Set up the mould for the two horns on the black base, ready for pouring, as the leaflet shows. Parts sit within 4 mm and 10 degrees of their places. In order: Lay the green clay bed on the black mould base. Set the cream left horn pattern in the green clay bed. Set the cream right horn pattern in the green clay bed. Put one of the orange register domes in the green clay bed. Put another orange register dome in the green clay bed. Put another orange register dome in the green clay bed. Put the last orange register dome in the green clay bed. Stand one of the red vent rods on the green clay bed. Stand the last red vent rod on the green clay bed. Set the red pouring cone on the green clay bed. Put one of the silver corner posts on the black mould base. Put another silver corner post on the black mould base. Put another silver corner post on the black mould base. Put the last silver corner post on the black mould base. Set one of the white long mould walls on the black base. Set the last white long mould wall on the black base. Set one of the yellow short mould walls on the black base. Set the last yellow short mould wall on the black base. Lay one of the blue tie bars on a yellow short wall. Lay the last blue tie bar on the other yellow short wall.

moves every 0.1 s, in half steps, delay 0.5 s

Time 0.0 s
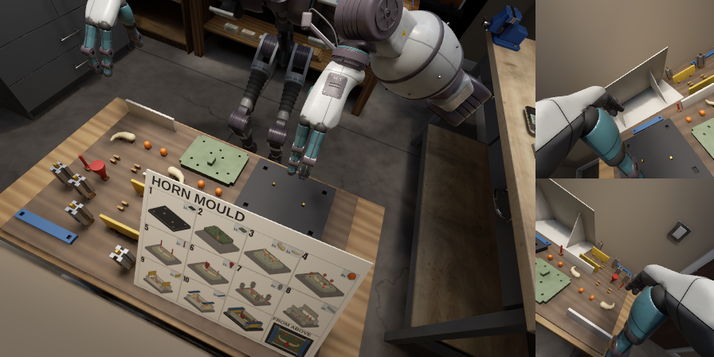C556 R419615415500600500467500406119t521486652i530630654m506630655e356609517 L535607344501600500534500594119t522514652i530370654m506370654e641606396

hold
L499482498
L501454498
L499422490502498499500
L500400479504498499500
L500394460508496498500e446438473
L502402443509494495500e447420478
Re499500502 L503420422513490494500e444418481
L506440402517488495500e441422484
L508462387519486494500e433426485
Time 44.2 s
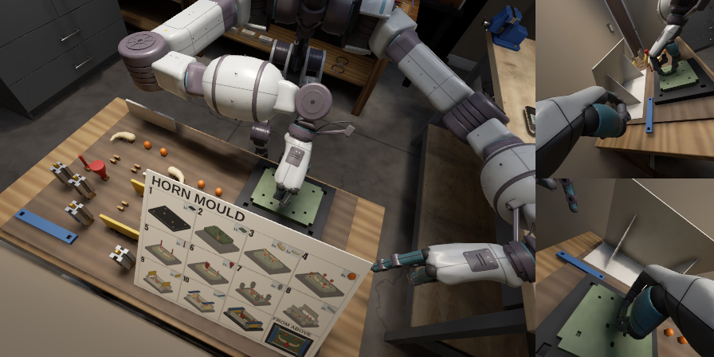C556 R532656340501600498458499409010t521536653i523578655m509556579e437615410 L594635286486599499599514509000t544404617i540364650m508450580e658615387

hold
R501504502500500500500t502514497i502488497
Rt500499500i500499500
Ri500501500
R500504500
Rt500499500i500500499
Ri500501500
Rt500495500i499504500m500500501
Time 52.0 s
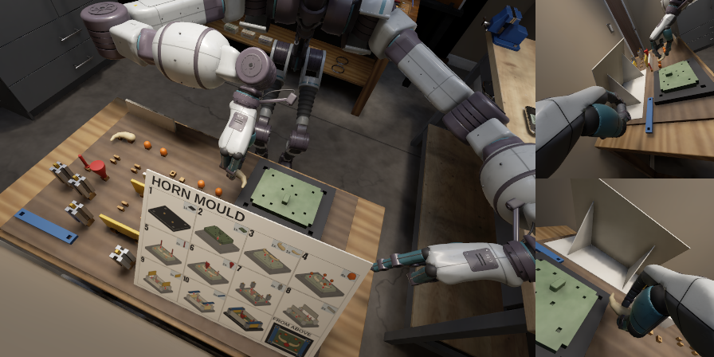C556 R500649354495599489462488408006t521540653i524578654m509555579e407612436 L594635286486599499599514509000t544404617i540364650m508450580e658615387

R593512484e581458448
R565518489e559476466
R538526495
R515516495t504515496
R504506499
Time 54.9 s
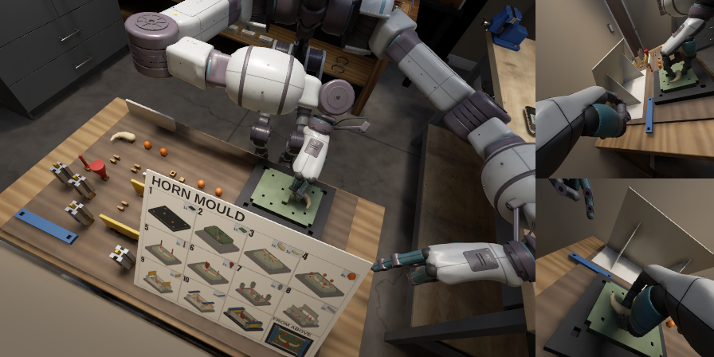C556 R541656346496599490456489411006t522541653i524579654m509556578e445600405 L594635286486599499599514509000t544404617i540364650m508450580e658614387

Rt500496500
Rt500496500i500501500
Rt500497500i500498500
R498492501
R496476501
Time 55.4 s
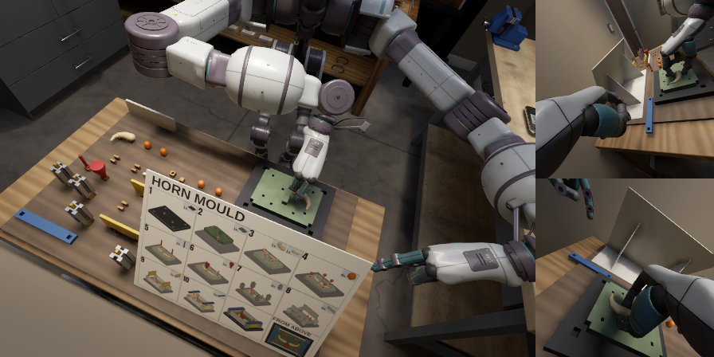C556 R541656346496599490456489411009t522539653i523581654m509556578e445600405 L594635286486599499599514509000t544404617i540364650m508450580e658614387

R479468506t500495500i500503500m500499504
R449472518i500505500m500498509
R421482528502498499500m500498509
R402490534i499503500m500499509
R395494534m499500506
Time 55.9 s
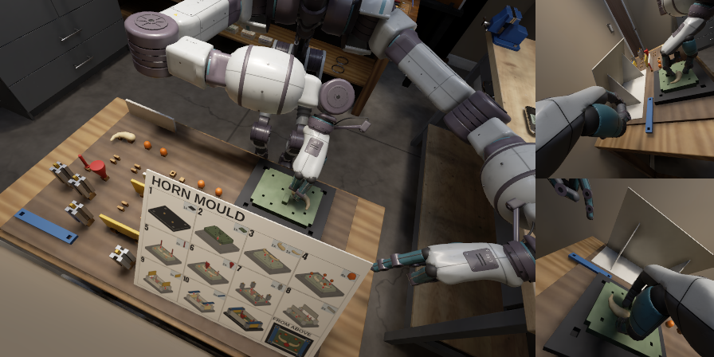C556 R541654346496599490456489411013t522535653i523581654m509556578e445599405 L594635286486599499599514509000t544404617i540364650m508450580e658614387

R393498534504500499500m500500503
R396500536504498499500m500501502
R394500536
R394500536
R394500536502500499500
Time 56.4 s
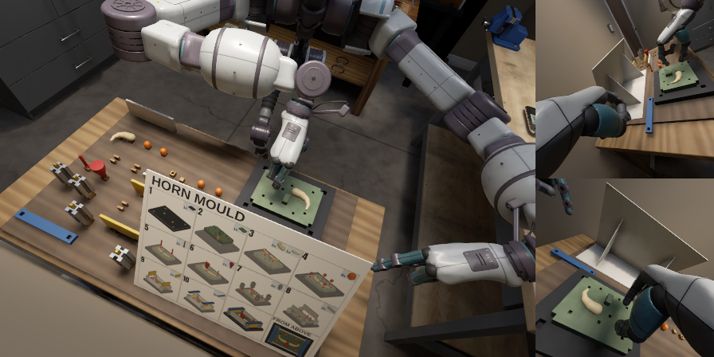C556 R521650353496599491457490410019t522531653i522586654m509554590e426597417 L594635286486599499599514509000t544404617i540364650m508450580e658614387

R394502536504498499500m500500501e427500604
R394500536
R394498536
R394500536502500499500
R393502534
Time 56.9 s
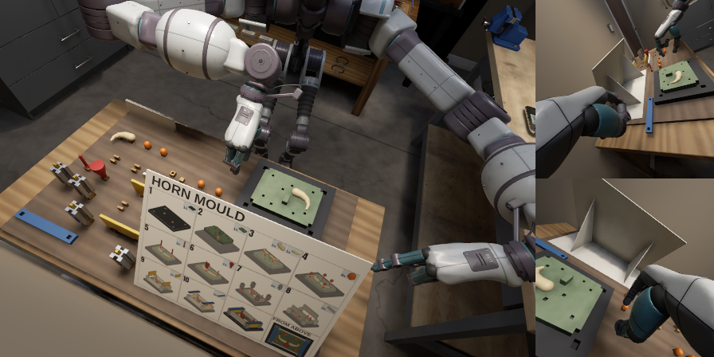C556 R495649363497600492458491410020t522530653i522586654m509555592e403599441 L594635286486599499599514509000t544404617i540364650m508450580e658614387

R394502536504498499500
R396502538e464502617
R394502536
R396504536502498499500
R394506536
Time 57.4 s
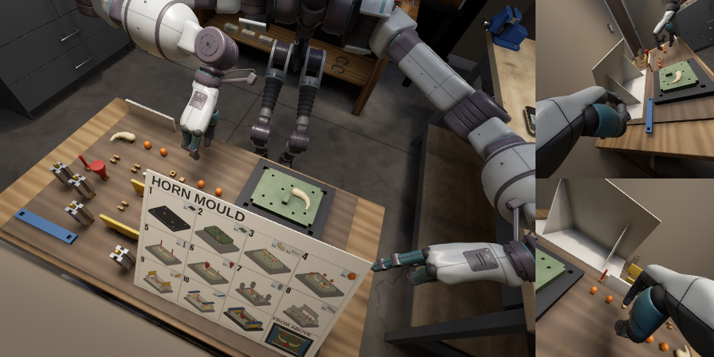C556 R470649372498600493459493409020t522530653i522586654m509555593e390600464 L594635286486599499599514509000t544404617i540364650m508450580e658614387

R394508536
R394512536502500499500
R400516535
R409520532502498499500
R430524525
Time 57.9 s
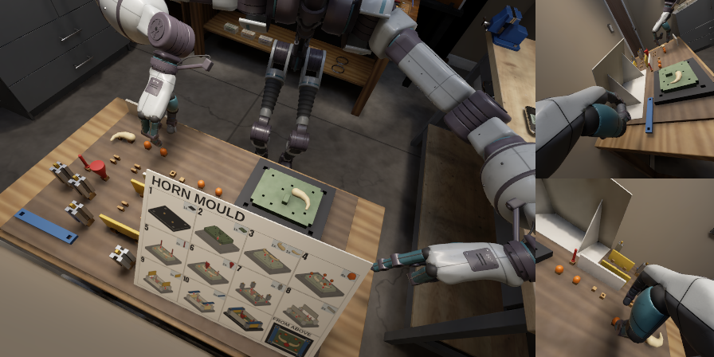C556 R443650381498600496461495408020t522530653i522586654m509555593e382603495 L594635286486599499599514509000t544404617i540364650m508450580e658614387

R455526516
R477522507
R490512503
hold
hold
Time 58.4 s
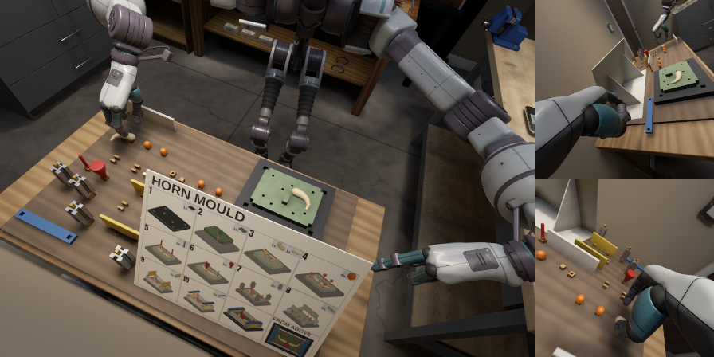C556 R417655391499600497462497408020t522530653i522586654m509555593e381606523 L594635286486599499599514509000t544404617i540364650m508450580e658614387

hold
hold
hold
hold
R502506499
R504514499
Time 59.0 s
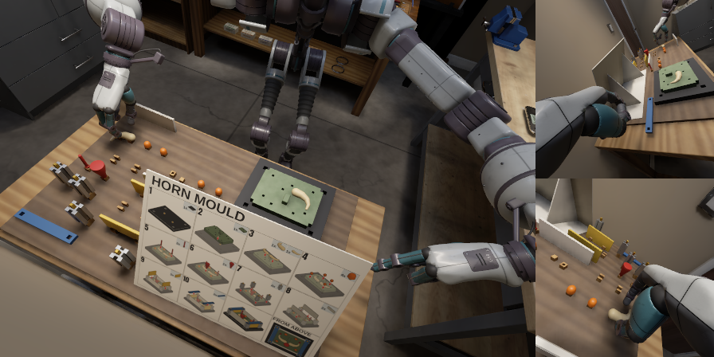C556 R414658392499600497461497408020t522530653i522586654m509555593e381606525 L594635286486599499599514509000t544404617i540364650m508450580e658614387

R502524499
R500532500
R500530500
R500520500
R501510502
hold
R500500500
hold
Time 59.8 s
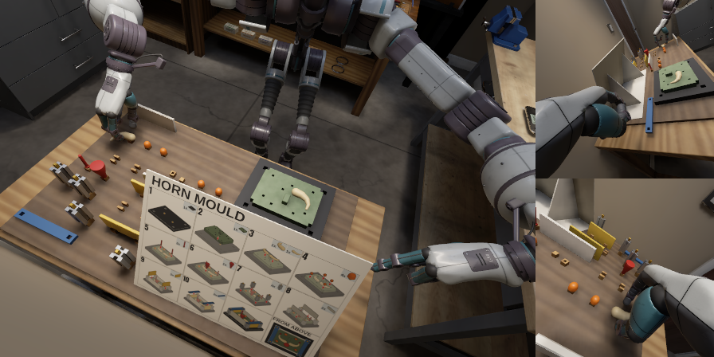C556 R414663392499600497461497408020t522530653i522586654m509555593e381606525 L594635286486599499599514509000t544404617i540364650m508450580e658614387

Rt499503501i500496501
hold
Rt500503500i501495500
Rt500505500i501494500
Rt500505500i501493500
hold
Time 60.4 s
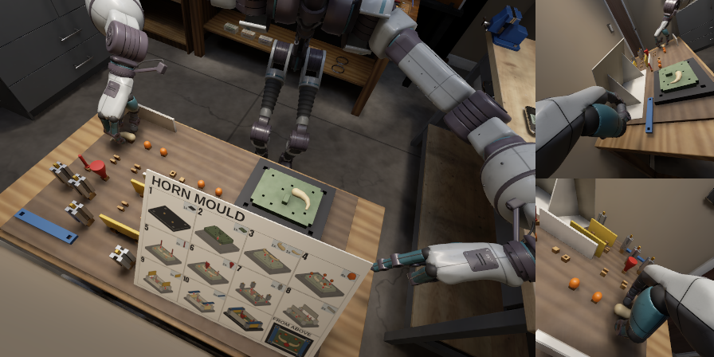C556 R414665392499600497461497408019t522531653i522586655m509555593e381606525 L594635286486599499599514509000t544404617i540364650m508450580e658614387

Rt500504500i500500499
Rt500505500
hold
Rt500500499i500497500
Rt500504498i501491498m500500498
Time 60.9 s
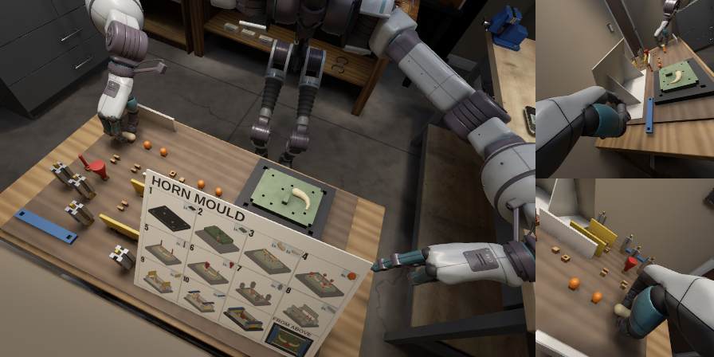C556 R414665392499600497461497408009t521537653i523579656m509555593e381606525 L594635286486599499599514509000t544404617i540364650m508450580e658614387

Rt501510497i502485497m500499496
Rt502514496i503483495
R500498500m500500496
R502486501t501514496m500500496
R504472501m500500496
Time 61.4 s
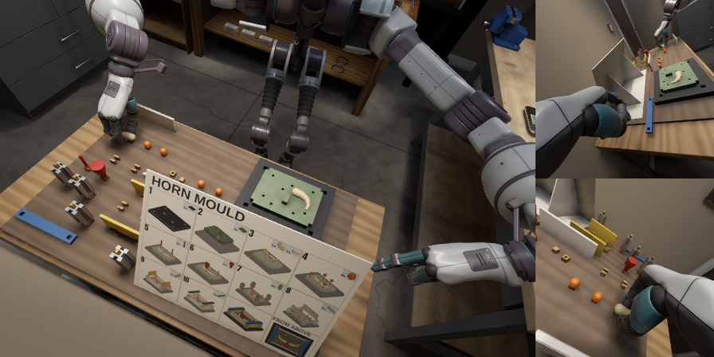C556 R414665392499600497461497408007t521540653i523579655m509555593e381606525 L594635286486599499599514509000t544404617i540364650m508450580e658614387

R519456494m500500496
R540446486t502514496m500500496
R570448475
R591460468m500500496e495490416
R604472462e499488400
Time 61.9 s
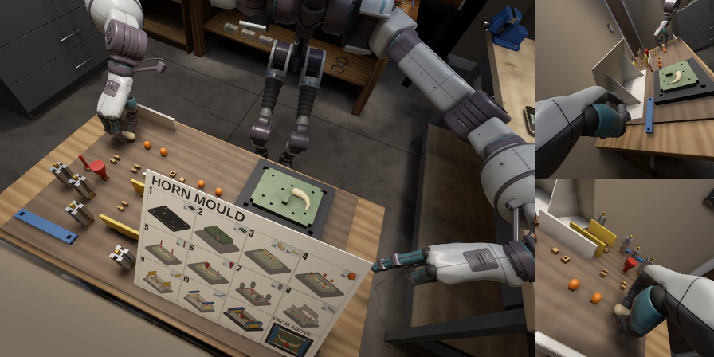C556 R414663392499600497461496408005t521541653i524578655m509554587e381606525 L594635286486599499599514509000t544404617i540364650m508450580e658614387

R605480462e504482394
R608488463m500501498
R606488464
R606494464
R608496463
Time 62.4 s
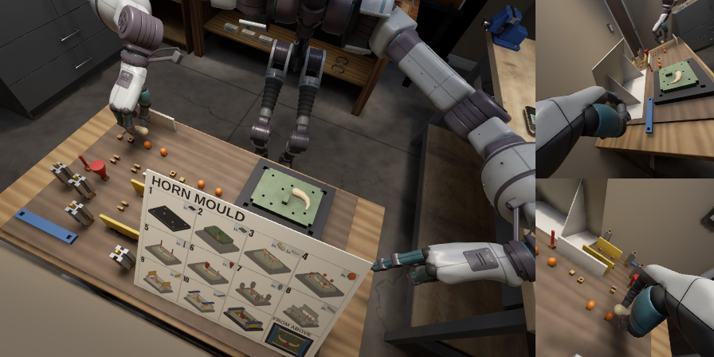C556 R430652387499600497461496408005t521540653i524577655m509554581e380605514 L594635286486599499599514509000t544404617i540364650m508450580e658614387

R607498461e537486380
R607498461e542486383
R608498463e549484385
R609500465
R606502464
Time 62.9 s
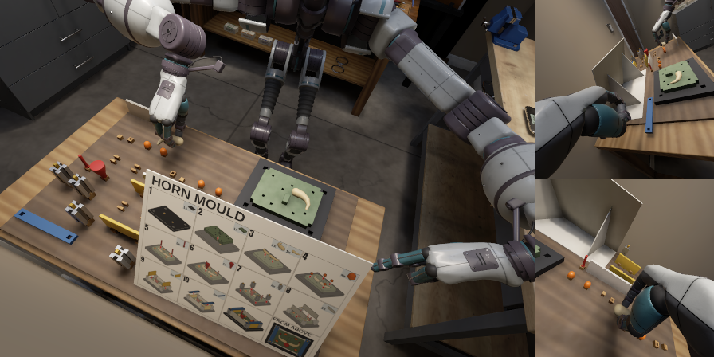C556 R459649376499600497461497408006t521540653i524577655m509555579e385601480 L594635286486599499599514509000t544404617i540364650m508450580e658614387

R606504464
R605502462e572492399
R608502463e577488403
R609504465
R607508466498500501500
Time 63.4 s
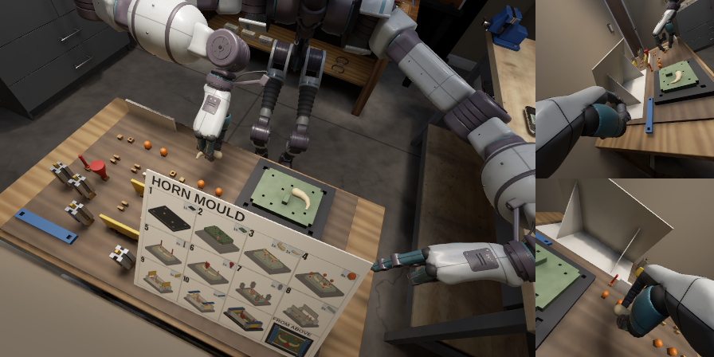C556 R487649366499600497461497408005t521540653i524577655m509555579e398598449 L594635286486599499599514509000t544404617i540364650m508450580e658614387

R598512466
R587514470
R565518478
R540518488
R517510495
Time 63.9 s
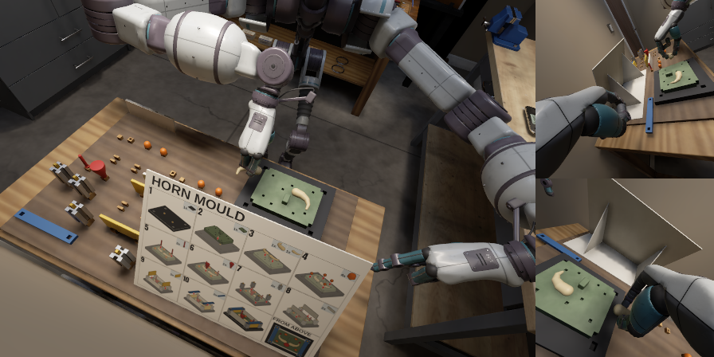C556 R514650356499600497461497408005t521540653i524577655m509555579e418597424 L594635286486599499599514509000t544404617i540364650m508450580e658614387

hold
hold
hold
hold
hold
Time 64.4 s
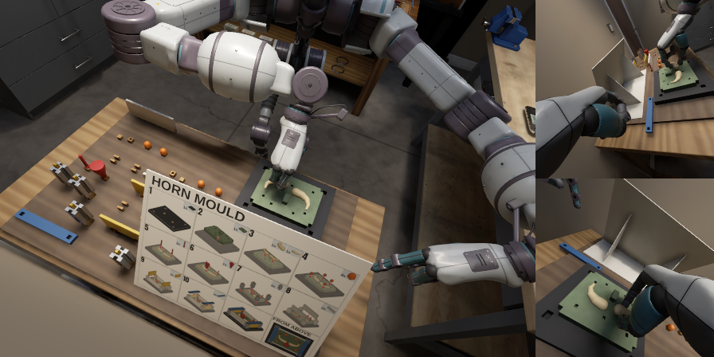C556 R529654351498600497461497408005t521540653i524577655m509555579e431599414 L594635286486599499599514509000t544404617i540364650m508450580e658614387

hold
R499502498t503514496
R498502499502498499500
R498504499
R498508499
R500512500
R500512500
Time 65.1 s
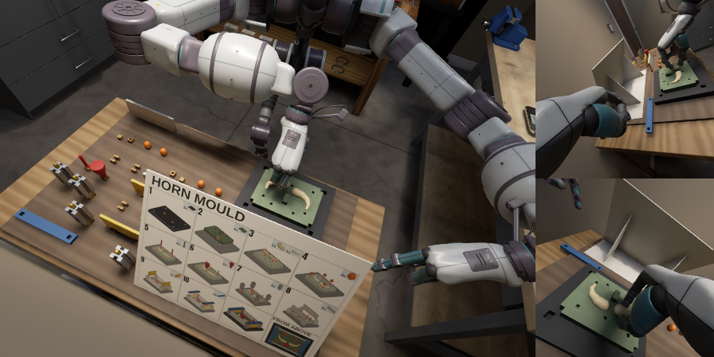C556 R529654351499600497461496408006t521540653i524577655m509555579e431599414 L594635286486599499599514509000t544404617i540364650m508450580e658614387

R502508499
R500506500
hold
hold
hold
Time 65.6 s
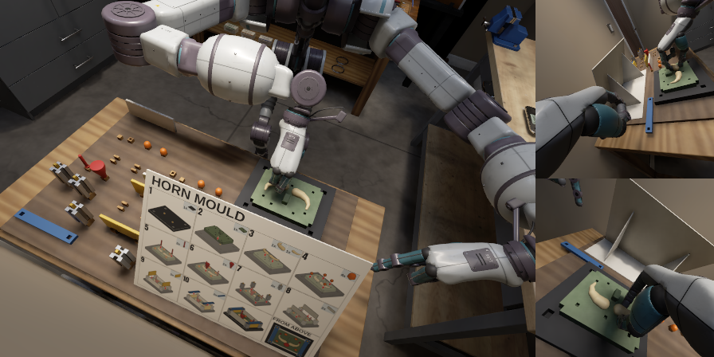C556 R529656351499600498462497407006t522540653i524577655m509555579e430600414 L594635286486599499599514509000t544404617i540364650m508450580e658614387

hold
Rt501507498i501493498
Rt499500500i500499500
Rt500499500i500501500
hold
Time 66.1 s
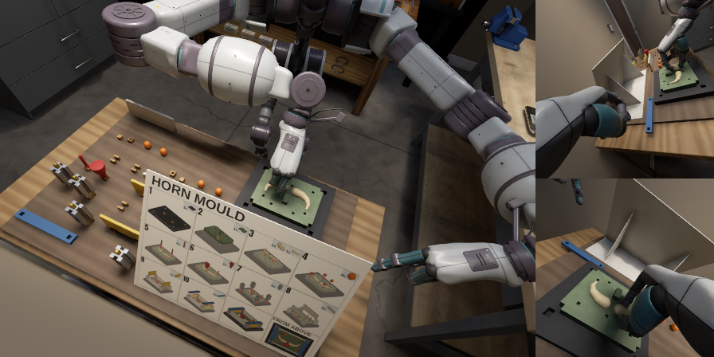C556 R529656351499600498462497407006t522540653i524577655m509555579e430600414 L594635286486599499599514509000t544404617i540364650m508450580e658614387

Rt501499500i500501500
hold
Rt500495500i499504500
Rt500494500i499504499
hold
Rt500496500i500501500
R496490499500502500500t500495500m500499504
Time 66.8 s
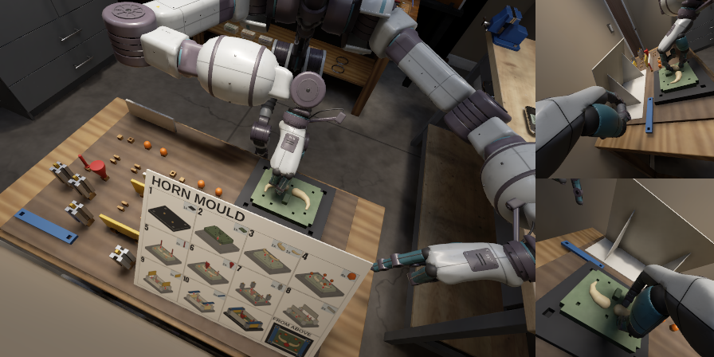C556 R529656351499600498462497407008t522539653i524579655m509555579e430600414 L594635286486599499599514509000t544404617i540364650m508450580e658614387

R487472500500508500500m500499508
R470462499500516500500t500498500m500499511
R451468496500526500500t500501500i500501500
R438480496500532500500m500500503
R434490495498536501500m499500503e485482513
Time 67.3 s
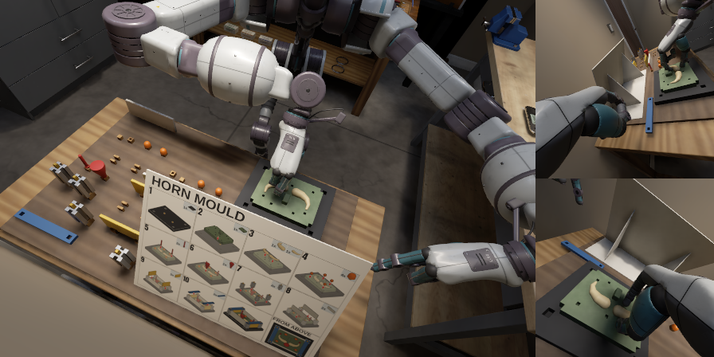C556 R529656351499600498462498407016t522533653i523583654m509555579e430600414 L594635286486599499599514509000t544404617i540364650m508450580e658614387

R436496494501536502500e486460515
R436500494501536502500e487438519
R436496494501536502500m500501502e491426519
R434502497501536502500e495436518
R436504494501534502500e494452516
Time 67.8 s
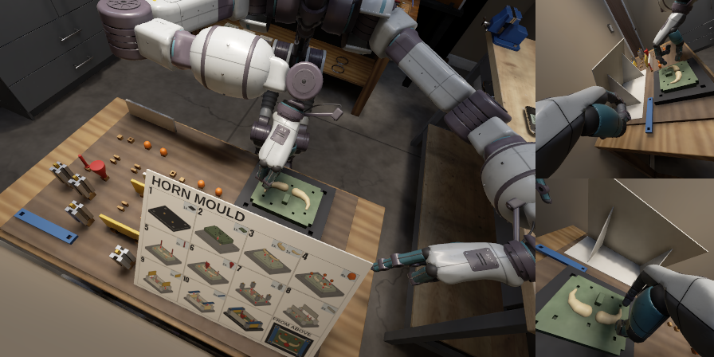C556 R518649350499600498445498417017t522531653i523584655m509554590e426596417 L594635286486599499599514509000t544404617i540364650m508450580e658614387

R435510493499534502500e493458517
R438520494501534502500e495480510
R444526496500530500500e495498506
R458534498500522500500e497492505
R474536497501514502500e508486498
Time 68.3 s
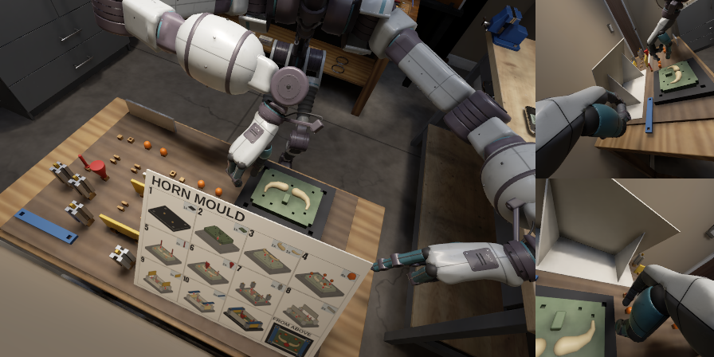C556 R503650349498600498423497436017t522532653i523584655m508554593e424584421 L594635286486599499599514509000t544404617i540364650m508450580e658614387

R491524498
R498514501
hold
hold
hold
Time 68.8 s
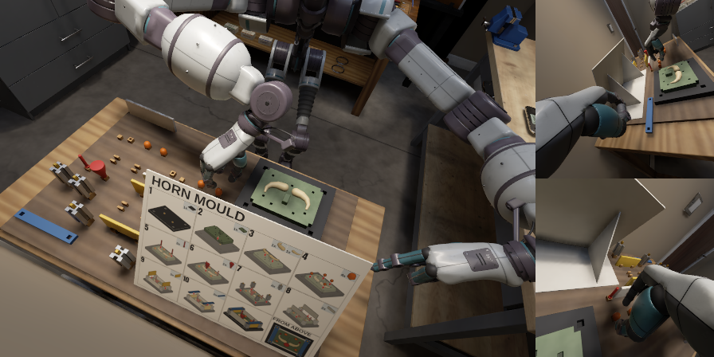C556 R487656348498600499408497460017t522532653i523584655m508555593e423577424 L594635286486599499599514509000t544404617i540364650m508450580e658614387

hold
hold
hold
R501506502
R499514504
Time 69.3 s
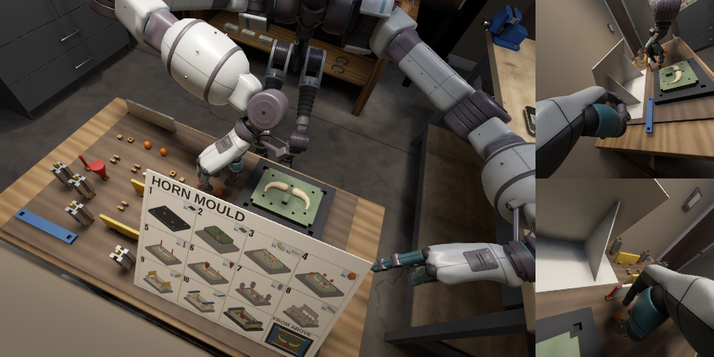C556 R486658348497600499408497462017t522532653i523584655m508555593e424578423 L594635286486599499599514509000t544404617i540364650m508450580e658614387

R499524504
R501530502
R500528500
R499520498
R500510500
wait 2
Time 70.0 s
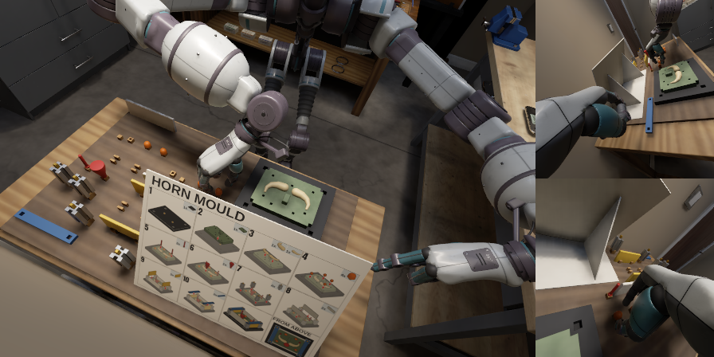C556 R486661349497600499408497462017t522532653i523584655m508555593e423579423 L594635286486599499599514509000t544404617i540364650m508450580e658614387

Ri500498500
Rt500503500i500495500
hold
Rt500503501i500495500
Rt499503501i500495500
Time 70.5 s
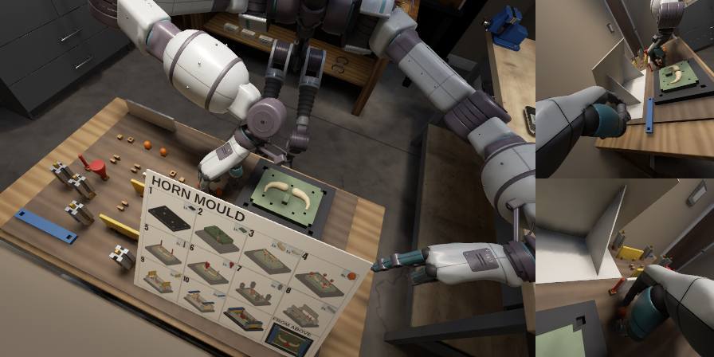C556 R486665349497600499408497462017t522532653i523584655m508555593e424581422 L594635286486599499599514509000t544404617i540364650m508450580e658614387

Rt500503500i501495500
Rt500505500i501495500
Rt500506500i500500499
Ri500501500
Rt500505500
Rt500501500i500499500
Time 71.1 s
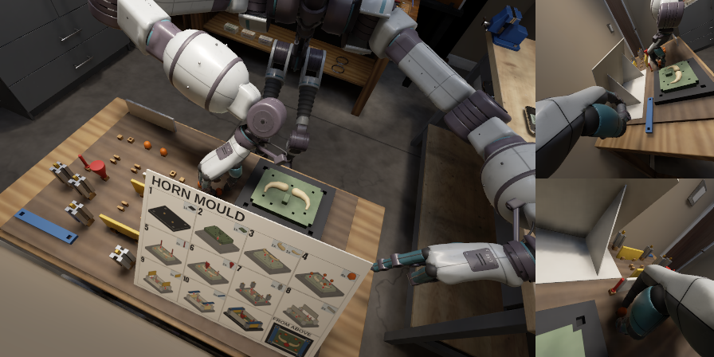C556 R486665349497600499408497462011t522535653i523578655m508555593e423581422 L594635286486599499599514509000t544404617i540364650m508450580e658614387

Rt500505498i501492498m500500498
Rt501509497i502487496m500499496
Rt501513495i502485495
R500498500t501513496m500500496
R500486500m500500496
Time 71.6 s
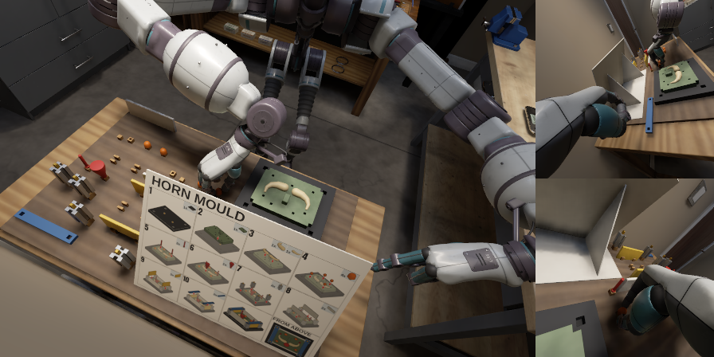C556 R486665349497600499408497462004t522542654i524578655m508555593e424581422 L594635286486599499599514509000t544404617i540364650m508450580e658614387

R502472501m500500496
R514454504m500500496
R533444511m500500496
R564448518e538460482
R590464527500500500500m500500496e565438472
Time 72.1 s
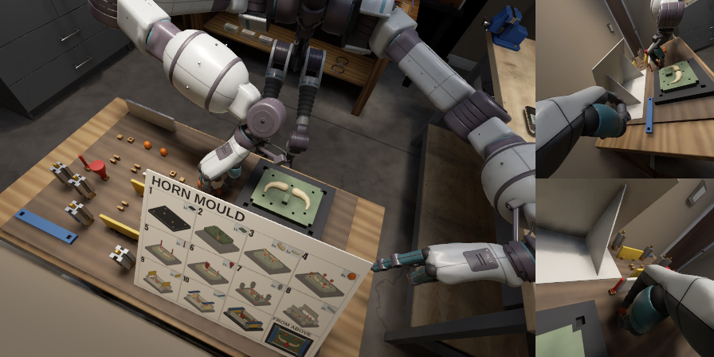C556 R486665349497600499408497462002t521543653i524576654m508554588e423581422 L594635286486599499599514509000t544404617i540364650m508450580e658614387

R604480531e575446465
R606490533e574470461
R598504533m500501498e573488459
R588508528e578468468
R565508520e565470478
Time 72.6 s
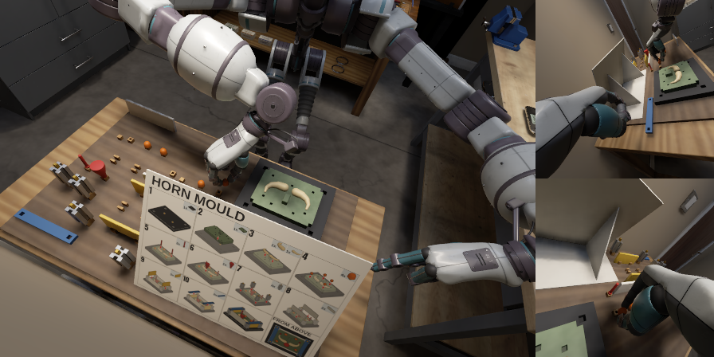C556 R493655351497600499408497462002t521542653i524575654m509555583e427575421 L594635286486599499599514509000t544404617i540364650m508450580e658614387

R544508516500500500500e543486485
R521508508e519498492
Re505502496
hold
hold
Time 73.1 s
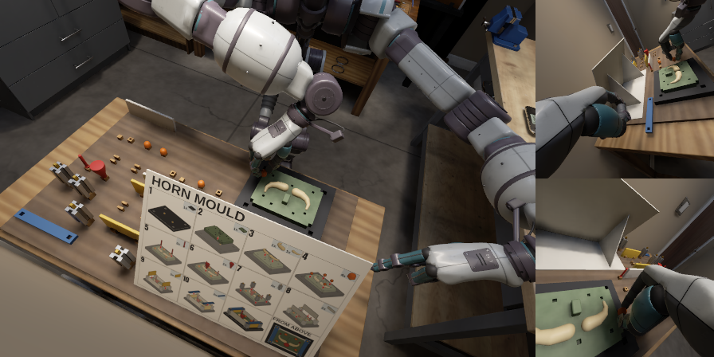C556 R520653359497600499408496462003t521542653i524575654m509556579e450564411 L594635286486599499599514509000t544404617i540364650m508450580e658614387

hold
hold
hold
hold
hold
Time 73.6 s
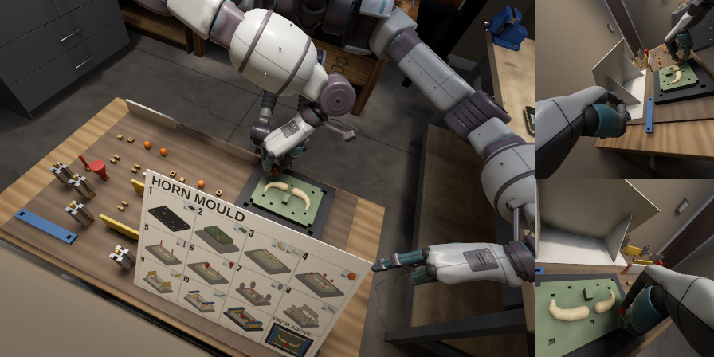C556 R524654361497600499408496462003t521542653i524575654m509556579e452564410 L594635286486599499599514509000t544404617i540364650m508450580e658614387

R499502502
R499504504
R499506502
R500508500
R500510500
R500510500
R500506500
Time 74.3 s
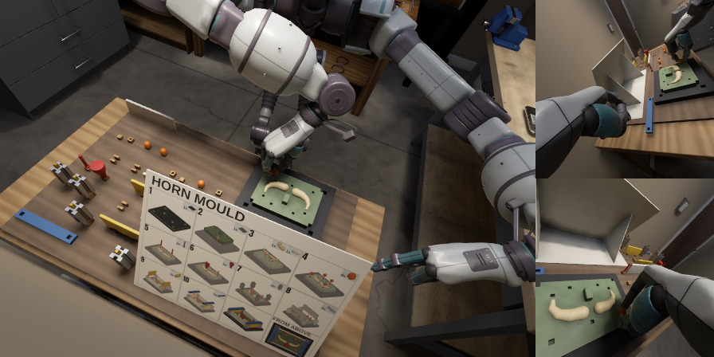C556 R524654361497600499408496462003t521542653i524575654m509556579e452564410 L594635286486599499599514509000t544404617i540364650m508450580e658614387

hold
hold
hold
hold
Rt501507498i501493498
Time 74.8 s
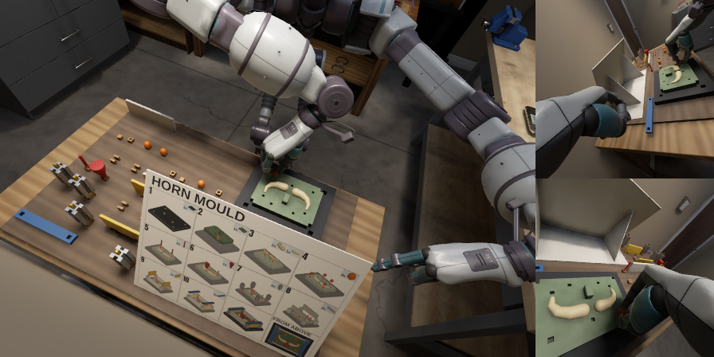C556 R524656361497600499408496462003t521542653i524575654m509556579e452565409 L594635286486599499599514509000t544404617i540364650m508450580e658614387

Rt501500500i500499500
Rt500499500i500501500
Rt500499500
Rt500499500i500501500
Rt500499500
Rt500496500i500504500
hold
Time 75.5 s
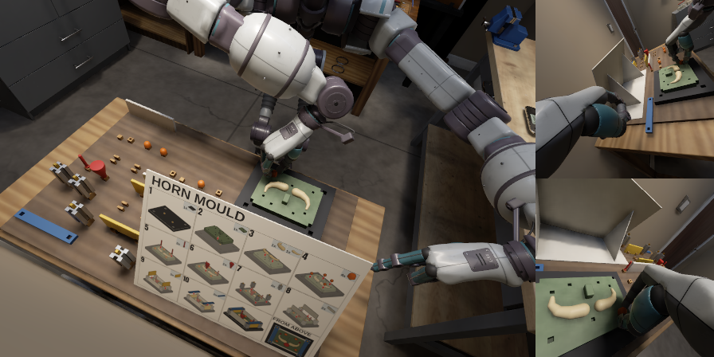C556 R524656361497600499408496462005t522541653i524577655m509556579e452565409 L594635286486599499599514509000t544404617i540364650m508450580e658614387

Rt500498500i500502500
Ri500499500
R498494501
R494480502500498500500
R476474505500494500500t500496500i499503500m500499505
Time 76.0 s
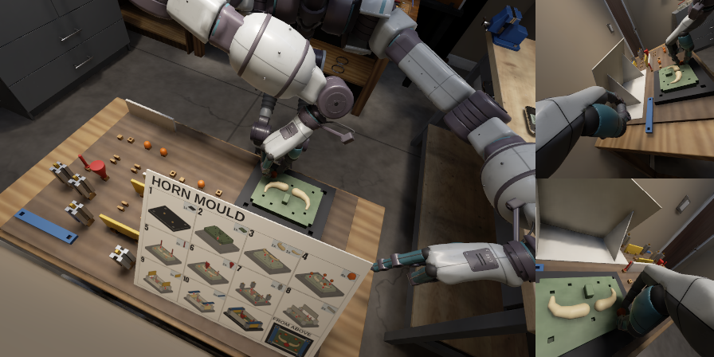C556 R524656361497600499408496462010t521538653i524580655m509556579e452565409 L594635286486599499599514509000t544404617i540364650m508450580e658614387

R450480513500488500500t500495500m500500507
R422490519500482500500i499504500m500499505e419488552
R403494523500478500500m500500507e401490567
R397496525500476500500m500500506e390496579
R395496526500476500500m500500507e388508586
R395498526500476500500
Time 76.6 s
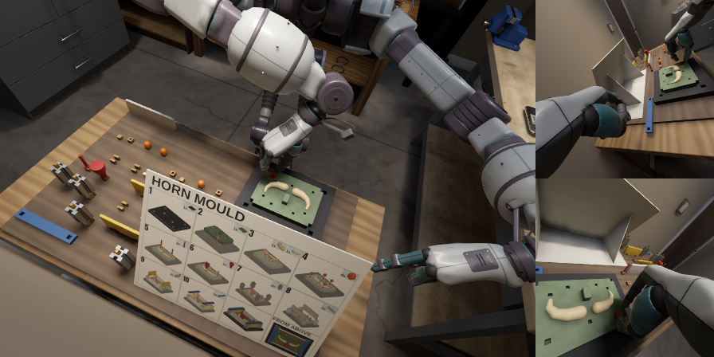C556 R522653361497600499408496460010t521537653i524580655m509555580e449564411 L594635286486599499599514509000t544404617i540364650m508450580e658614387

R393500526502476499500e382548600
R393500526502476499500e384562608
R393500526500476500500e392576614
R395500527500476500500e404568623
R395502527500476500500e412574631
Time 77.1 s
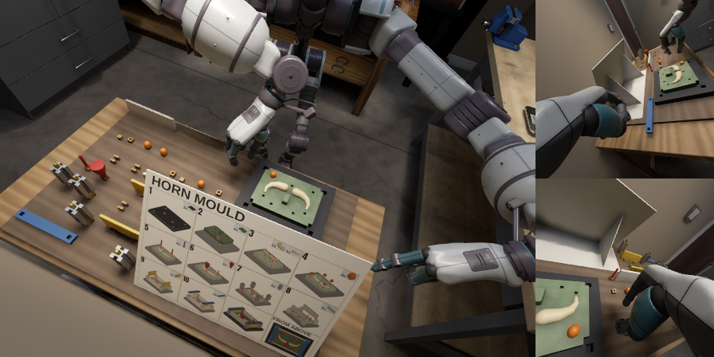C556 R499652368497600498418496443016t521533653i523584655m509554590e425563429 L594635286486599499599514509000t544404617i540364650m508450580e658614387

R395502526500476500500e424572636
R393506526500476500500
R393506526500476500500
R395510527500476500500
R401514526500476500500
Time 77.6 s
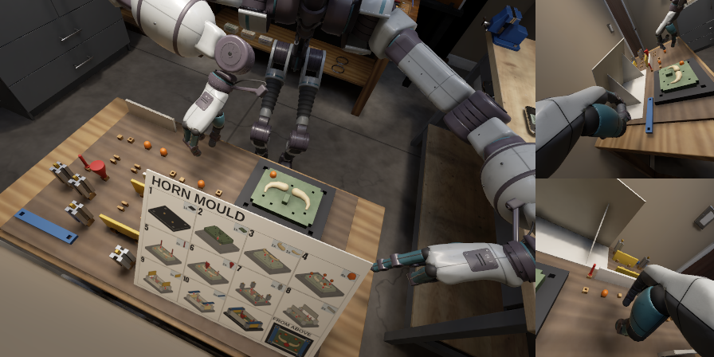C556 R472651375498600498432497427016t521533653i523584655m509554592e397578458 L594635286486599499599514509000t544404617i540364650m508450580e658614387

R409518523500478500500
R430522517499484498500
R455526510499490498500
R478522504
hold
